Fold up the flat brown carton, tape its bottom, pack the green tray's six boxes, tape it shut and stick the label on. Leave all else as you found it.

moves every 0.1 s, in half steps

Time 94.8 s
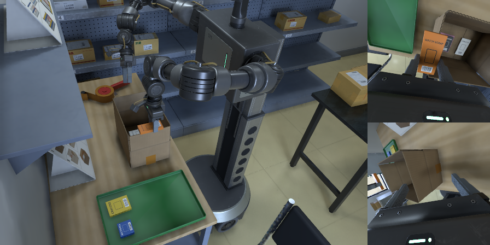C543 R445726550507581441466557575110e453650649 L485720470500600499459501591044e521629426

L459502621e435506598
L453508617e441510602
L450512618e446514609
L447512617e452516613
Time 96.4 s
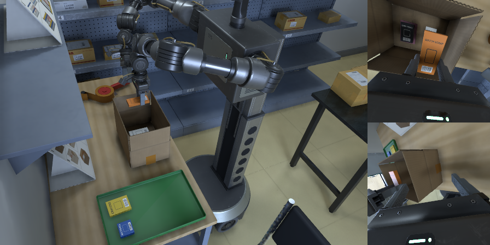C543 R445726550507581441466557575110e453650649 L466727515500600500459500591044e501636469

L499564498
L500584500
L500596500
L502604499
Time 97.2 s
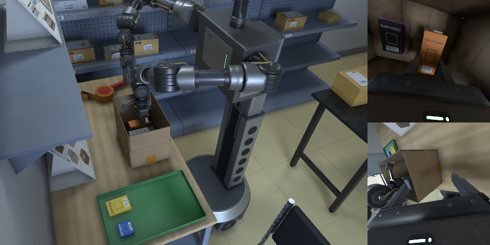C543 R445726550507581441466557575110e453650649 L466764515500600500458500591044e498663473

L502574499e505568509
L500552500e507550506
L500534500500500500511e505534507
L500518500
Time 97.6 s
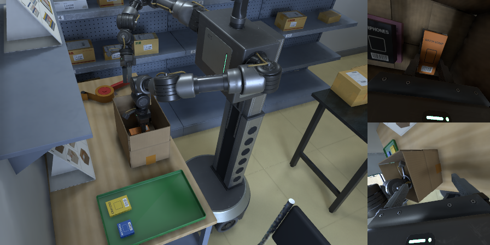C543 R445726550507581441466557575110e453650649 L466776515500600500458500591044e499674475

hold
hold
hold
hold
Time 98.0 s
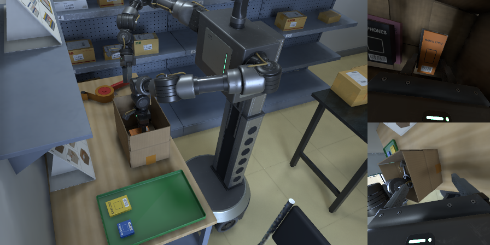C543 R445726550507581441466557575110e453650649 L466777515500600500458500591055e499675475

L502468499
L502436499
L500402500
L502386499
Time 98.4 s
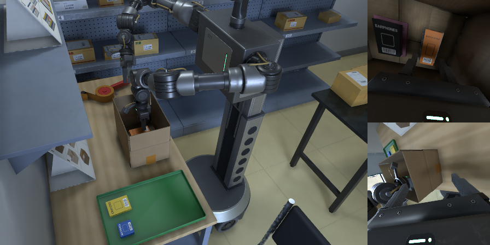C543 R445726550507581441466557574110e453650649 L466763515500600500458500591055e498668472

L501372497
L502372493500500500500
L508382482e510396475
L517396466e516400464
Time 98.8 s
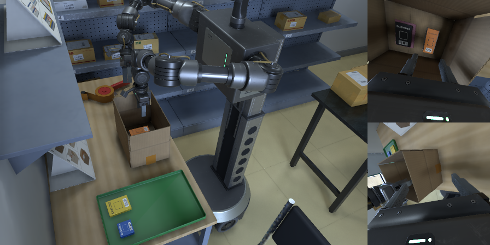C543 R445726550507581441466557574110e453650649 L467739513499600500458500591055e499650467

L527410442
L534426427e532428423
L542446404e541432413
L549458389e551444399
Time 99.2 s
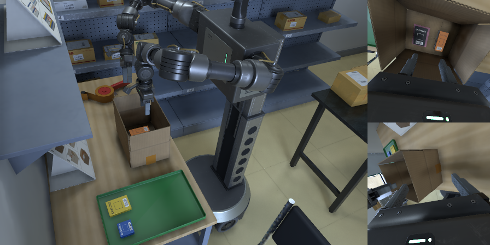C543 R445726550507581441466557574110e453650649 L474725497499600500458500591055e505634453

L550466382
L547472379500500500537
L537484374498500501500
L523498373497498503500
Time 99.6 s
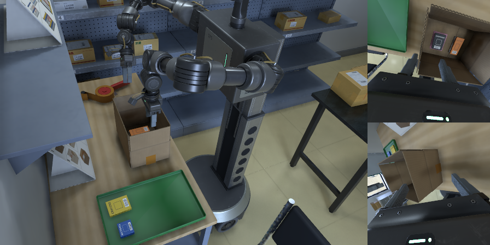C543 R445726550507581441466557574110e453650649 L482720473498600500458500591055e518628431

L506512373498498505500
L493524372497498508500e554512430
L478536378495498508500
L468546384495498508500
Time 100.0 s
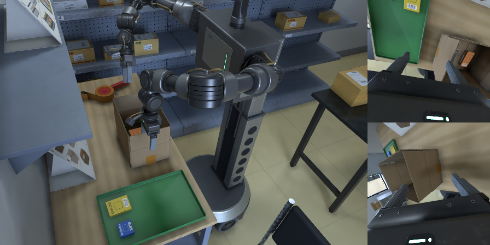C543 R445726550507581441466557575110e453650649 L481726448493600497457500590092e528630417

L457560394496498506500
L447570403496498506500
L438580413496498506500
L435584416497498508500
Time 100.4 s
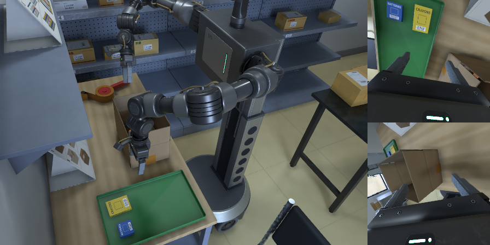C543 R445726550507581441466557575110e453650649 L470740429490599495456500590092e529641413

L434584418497500508500
L434584418497500508500
L436584424496500506500
L442586433496498506500
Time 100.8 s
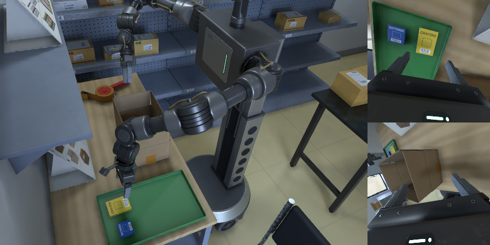C543 R445726550507581441466557575110e453650649 L458757412487599493456500590092e523656417

L459586456
L479580480
L492556497499500503500
L496530501
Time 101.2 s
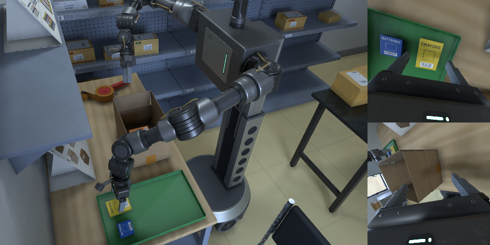C543 R445726550507581441466557575110e453650649 L454770408486599493455500589092e518670424

hold
hold
hold
hold
hold
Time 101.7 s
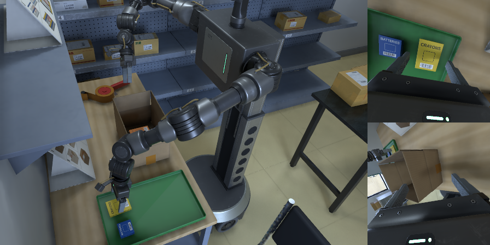C543 R445726550507581441466557575110e453650649 L454771408485599492455500589092e518671425

L501520502500500500496e500524506
L501538502e501544514
L501546504
L498536501
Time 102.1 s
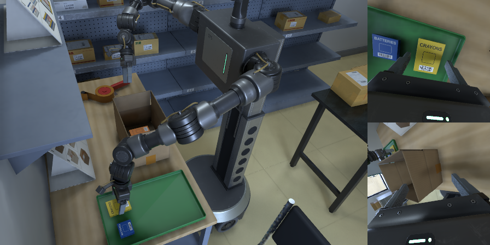C543 R445726550507581441466557575110e453650649 L454777408485599492455500589088e517678427

L500530500
L502522499501500502492
L501512502
L500504500500500500492
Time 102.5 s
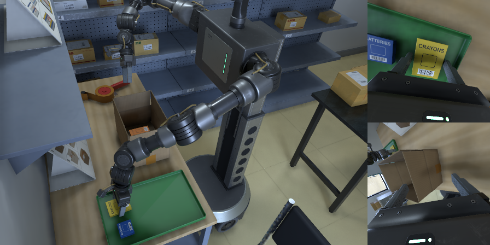C543 R445726550507581441466557575110e453650649 L454782408484598493455499589080e517682429

hold
L500500500500500500492
hold
L500494500
